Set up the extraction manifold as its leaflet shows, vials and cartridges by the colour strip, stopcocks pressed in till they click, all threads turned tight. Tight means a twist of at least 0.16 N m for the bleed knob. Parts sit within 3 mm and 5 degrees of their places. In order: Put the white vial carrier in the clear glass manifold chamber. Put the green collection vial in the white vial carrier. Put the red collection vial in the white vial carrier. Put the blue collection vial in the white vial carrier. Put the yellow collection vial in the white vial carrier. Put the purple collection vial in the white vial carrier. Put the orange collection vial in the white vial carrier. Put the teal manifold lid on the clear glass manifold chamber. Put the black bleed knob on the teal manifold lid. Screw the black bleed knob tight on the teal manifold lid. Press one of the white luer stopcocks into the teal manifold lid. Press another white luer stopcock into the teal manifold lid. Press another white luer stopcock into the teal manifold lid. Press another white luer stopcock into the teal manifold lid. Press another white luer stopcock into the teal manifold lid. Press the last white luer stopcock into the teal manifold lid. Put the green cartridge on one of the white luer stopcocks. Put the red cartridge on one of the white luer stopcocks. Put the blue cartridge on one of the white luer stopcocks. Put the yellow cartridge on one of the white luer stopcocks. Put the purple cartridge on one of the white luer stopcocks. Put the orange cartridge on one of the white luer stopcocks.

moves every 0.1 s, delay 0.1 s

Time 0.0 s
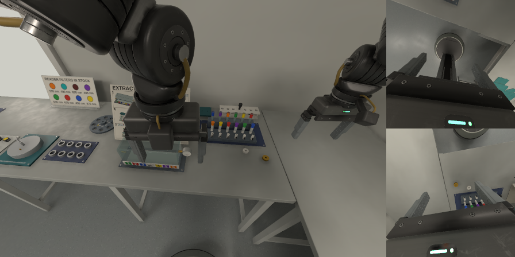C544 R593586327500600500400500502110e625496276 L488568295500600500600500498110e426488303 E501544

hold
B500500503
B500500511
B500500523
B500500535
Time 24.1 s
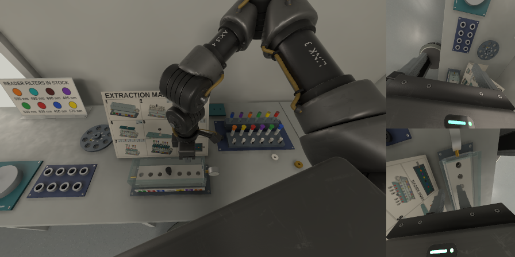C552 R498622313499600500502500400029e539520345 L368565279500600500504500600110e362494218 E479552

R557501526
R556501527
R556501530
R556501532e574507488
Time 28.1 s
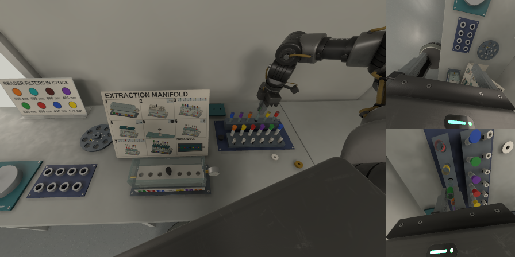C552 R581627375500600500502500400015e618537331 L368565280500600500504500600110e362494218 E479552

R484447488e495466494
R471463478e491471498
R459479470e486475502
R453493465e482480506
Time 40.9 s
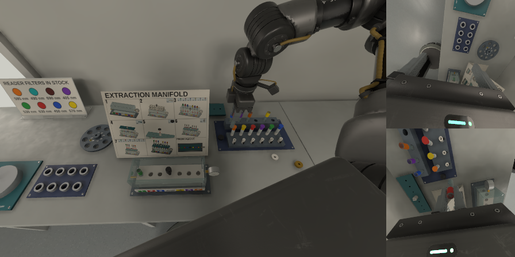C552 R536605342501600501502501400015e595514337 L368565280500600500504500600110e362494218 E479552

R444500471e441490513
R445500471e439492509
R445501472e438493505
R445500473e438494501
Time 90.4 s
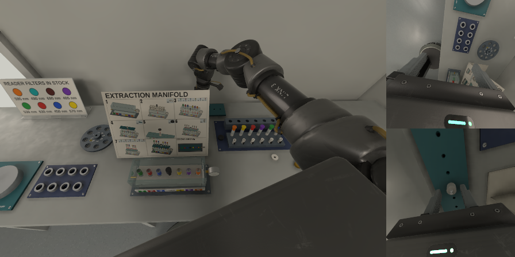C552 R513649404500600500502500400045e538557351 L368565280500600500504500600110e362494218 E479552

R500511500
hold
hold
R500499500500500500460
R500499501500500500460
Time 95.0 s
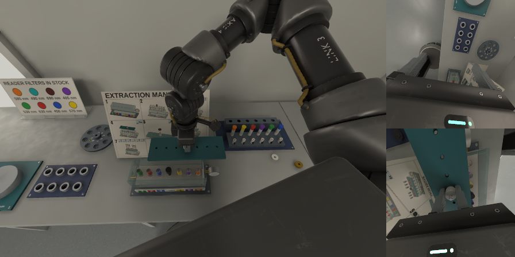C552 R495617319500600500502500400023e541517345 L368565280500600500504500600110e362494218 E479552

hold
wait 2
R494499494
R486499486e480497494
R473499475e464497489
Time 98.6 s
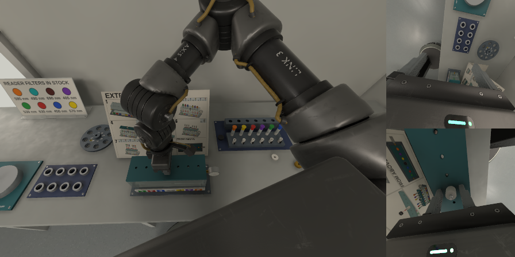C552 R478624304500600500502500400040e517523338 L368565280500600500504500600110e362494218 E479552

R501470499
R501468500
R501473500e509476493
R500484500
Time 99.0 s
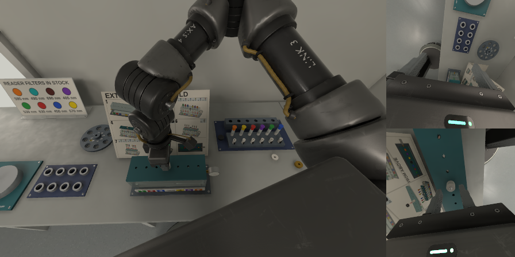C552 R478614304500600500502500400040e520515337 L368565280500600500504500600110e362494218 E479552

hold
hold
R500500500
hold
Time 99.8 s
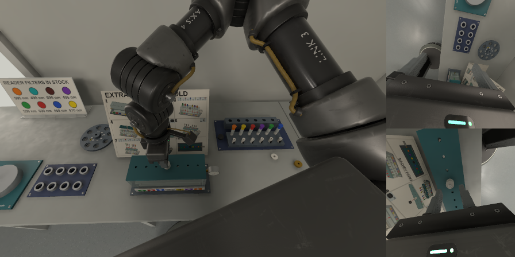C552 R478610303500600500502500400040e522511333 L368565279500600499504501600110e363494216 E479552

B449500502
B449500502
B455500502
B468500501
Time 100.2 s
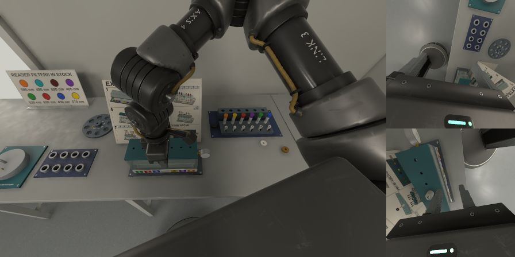C552 R477609304500600500502500400040e521511337 L368565280500600500503500600110e361494220 E479552

B485500500
hold
hold
hold
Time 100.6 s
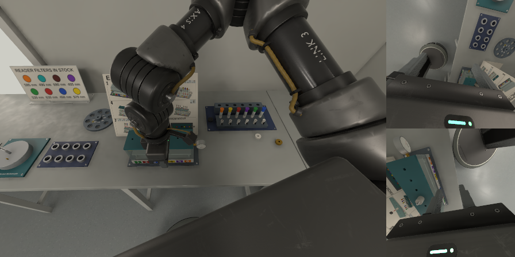C552 R478610304500600500502500400040e521511336 L368565280500600500504500600110e361494219 E479552

hold
hold
R507502507500499500506
R514506519500498500500
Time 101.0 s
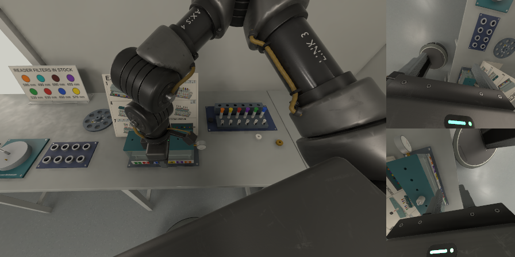C552 R478610304500600500502500400040e521511336 L368565280500600500504500600110e362494219 E479552

R525511534500497500500
R534513543500495500500
R539514547500494500500
R539514547500494500500e550511516
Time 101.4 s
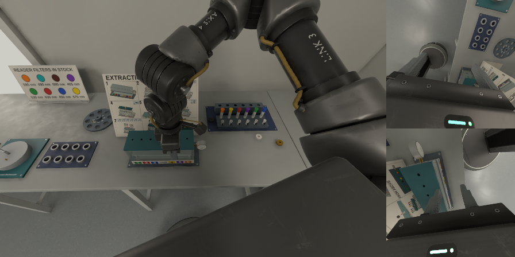C552 R486613314500600500506500400046e533514341 L368565279500600500504500600110e362494218 E479552

R538514547500495500500
R537514547500495500500
R537515547501495500500
R537515549501494500500
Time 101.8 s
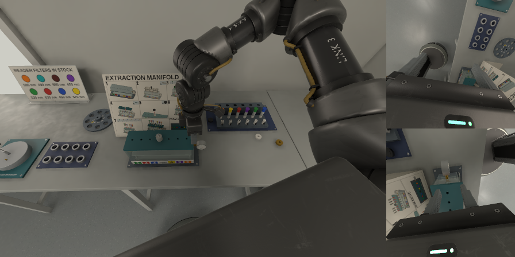C552 R501619333500600499514499401046e553519347 L368565280500600500504500600110e362494218 E479552

R537514549501494500500e538511502
R536514550500493500500e533510500
R529514552501494500500e523509500
R522515555501495500500e515518503
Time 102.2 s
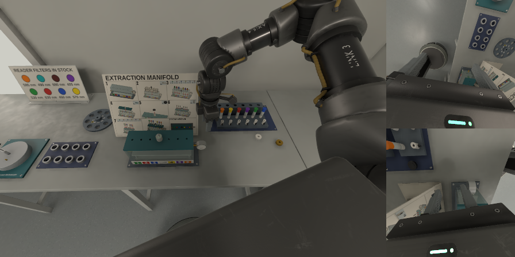C552 R516625352500600499522500402046e569524348 L368565280500600500504500600110e361494218 E479552

R515516558501495500500e506522505
R510521557500494500500e494526507
R506533547500493500500e488535508
R503544533501494500500e485541508
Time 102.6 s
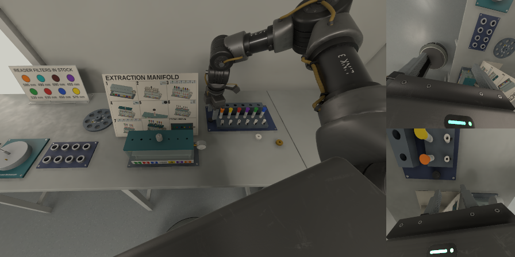C552 R524632374499600499529500404046e572532350 L368565280500600500504500600110e362494218 E479552

R500544517501495500500e488535505
R499534506
R498519500
hold
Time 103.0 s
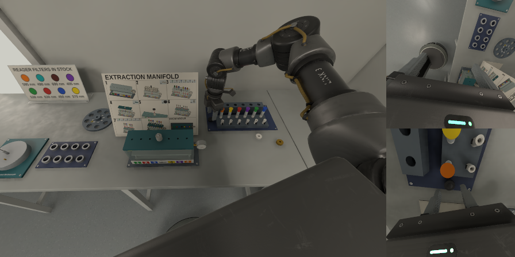C552 R525646383500600499536499407046e567544352 L368564279500600500504500600110e362493218 E479552

hold
hold
hold
R500507501
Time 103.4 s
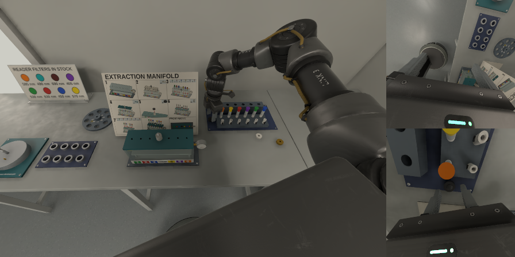C552 R524648383500600500536500407046e567545353 L368564280500600500504500600110e362493218 E479552

R500513502
R501517502
R500516501
R500511500
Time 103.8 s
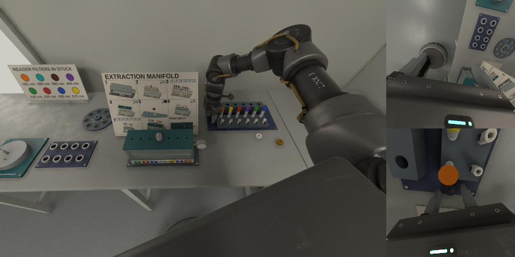C552 R525653384500600500536500407046e566548353 L368564280500600500504500600110e362493218 E479552

hold
hold
R500500499500499500460
R500500500500499500460
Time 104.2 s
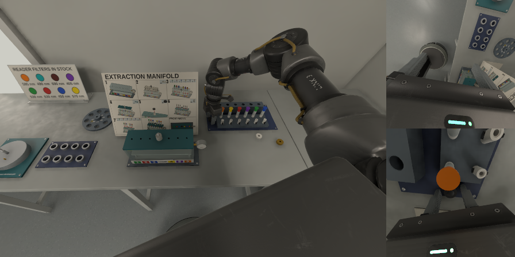C552 R524654384500600500536500407046e566550353 L368564280500600500504500600110e362493218 E479552

R500500500500500500460
R500500500500500500471
R500498500
R500490500
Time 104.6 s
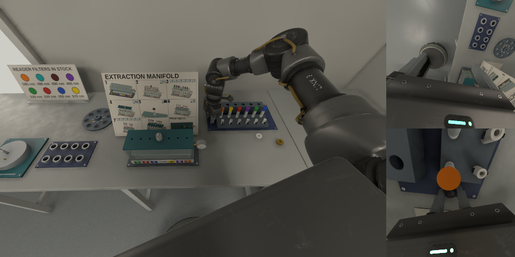C552 R524654384500600500536500407028e565550353 L368564280500600500504500600110e362493218 E479552

R500480500500499500500
R500469499500493500500
R501461499500485500500e510478498
R502455497500480500500e512472496
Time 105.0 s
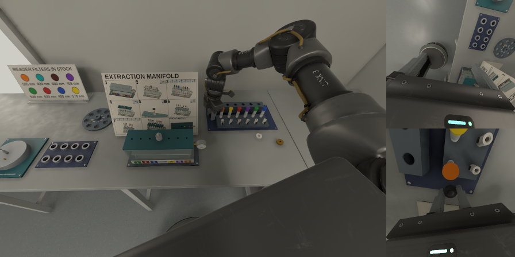C552 R524646384500600500542500409028e567546352 L368564280500600500504500600110e362493218 E479552

R504454493500479500500
R507461485500480499500
R510470478500480500500
R510483476500480500500
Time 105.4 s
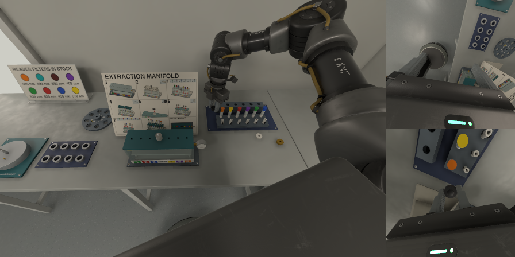C552 R526629380500600500566500425028e573534350 L368564280500600500504500600110e362493218 E479552

R510491478500479500500
R511496475499479500500
R513497470499479500500
R515497465500480500500
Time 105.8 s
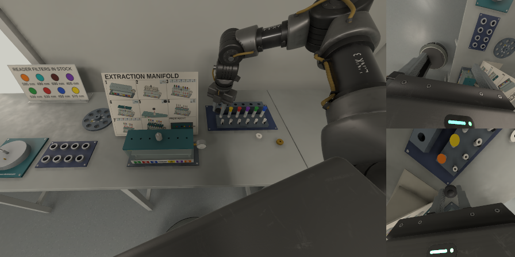C552 R530626370499600500584501446028e580530348 L368564280500600500504500600110e362493218 E479552

R517496462500479500500e522492491
R518497460500479500500e521492491
R517496461500480499500
R517497461499480500500
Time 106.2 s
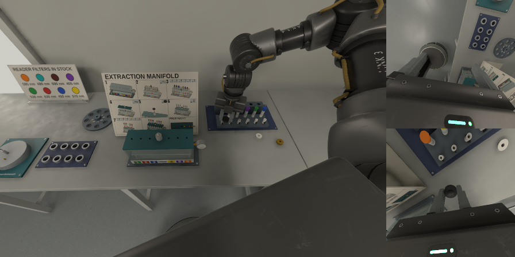C552 R537625355499600501596501472028e589527345 L368564280500600500504500600110e362493218 E479552

R517497461499479500500
R517497461499479500500
R516496461500479499500
R511496464500480500500
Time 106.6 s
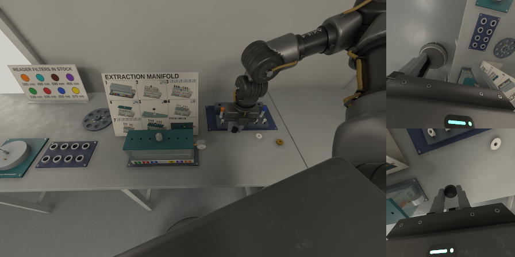C552 R543623340499600500600501500028e597526341 L368564280500600500504500600110e362493218 E479552

R504495468500480500500e499494498
R494495476499479500500e488490502
R486494484499479499500e477488506
R477494491500479500500e470489508
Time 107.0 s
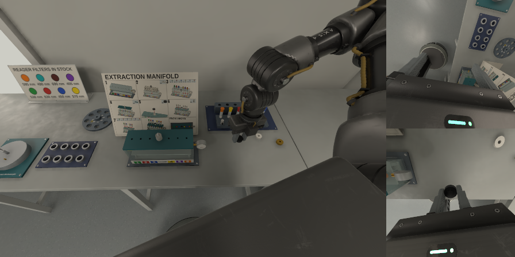C552 R544621329500600500596500528028e597524340 L368564280500600500504500600110e362493218 E479552

R470493497500479500500
R464493501500480500500
R460493502500480500500
R459493503500480500500
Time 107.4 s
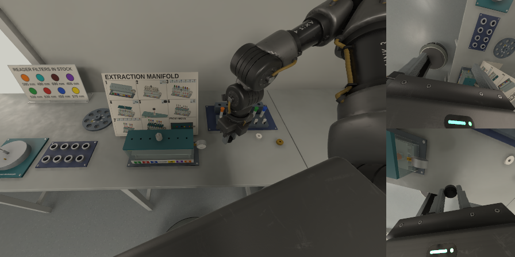C552 R532619328500600500585500553028e584520344 L368564280500600500504500600110e362493218 E479552

R458492503500479501500
R458492503500479501500e460491501
R459492503500479500500
R459492504500480500500
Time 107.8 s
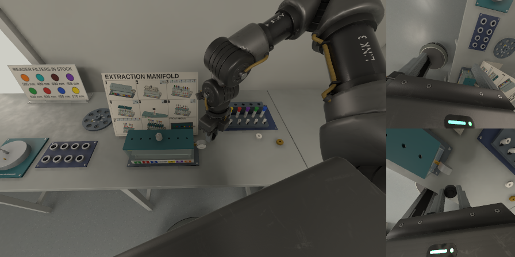C552 R515616329500600500566500575028e568517346 L368564280500600500504500600110e362493218 E479552

R458492503500480500500
R458492503500479501500
R458492503500479501500
R459492503500480500500
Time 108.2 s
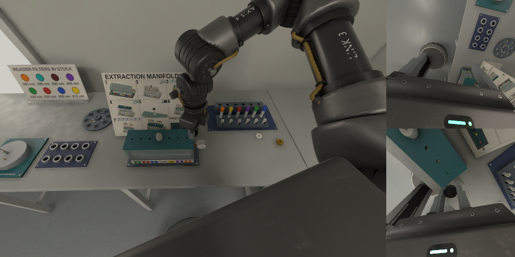C552 R499613330500600500542500591028e553515345 L368564280500600500504500600110e362493218 E479552

R459492503500480500500e463493491
R459492503500479500500
R462493503500479501500
R472495502501479501500
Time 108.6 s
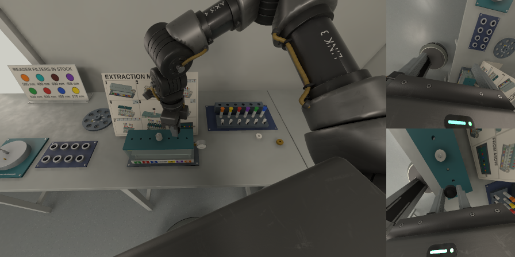C552 R483610332500600499515500599028e539513342 L368564280500600500504500600110e362493218 E479552

R481497502501480501500
R480499502500482500500
R473501502500484500500
R472507502500487500500
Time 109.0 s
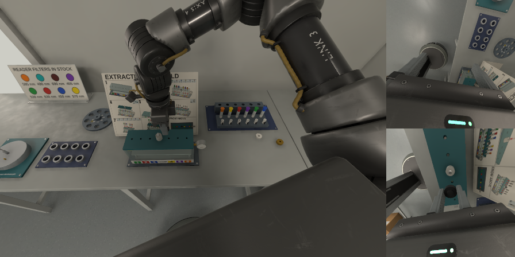C552 R473609332500600500489500599028e530512340 L368564280500600500504500600110e362493218 E479552

R479513502500491500500
R489511501500495500500
hold
hold
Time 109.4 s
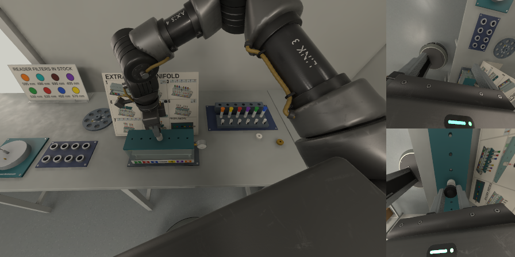C552 R466612333500600500478500597028e522515338 L368564280500600500504500600110e363493218 E479552

hold
hold
hold
R500504501
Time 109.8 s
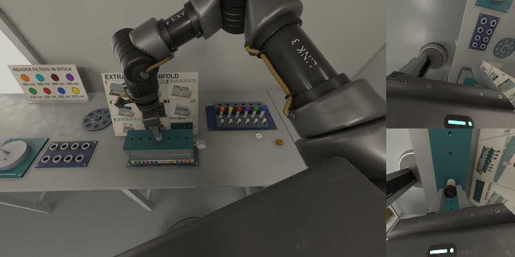C552 R466612333500600500478500597028e522515338 L368564280500600500504500600110e362493218 E479552

R502507501
R502509501
R502508500
R500508500
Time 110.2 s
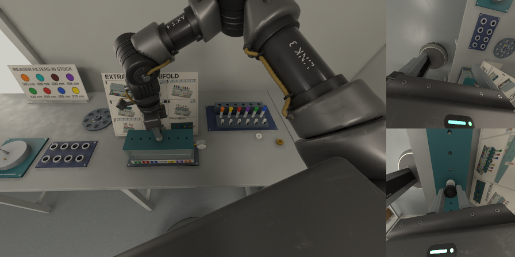C552 R467615333500600500478500598028e522516338 L368564280500600500504500600110e362493218 E479552

R500507500500501500500
R500505500500510500500
R500502500500522500500
R500501500500539500500e502506503
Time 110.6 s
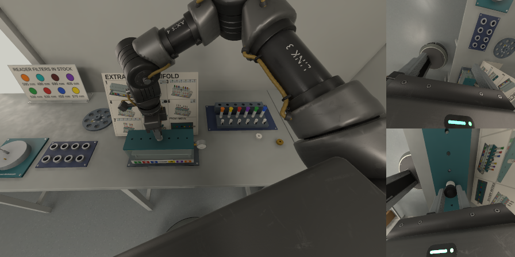C552 R467617333500600500486500599028e521518339 L368564280500600500504500600110e362493218 E479552

R500501500500552500500
R500501500500559500500
R500501500500561500500
R500501500500561500500
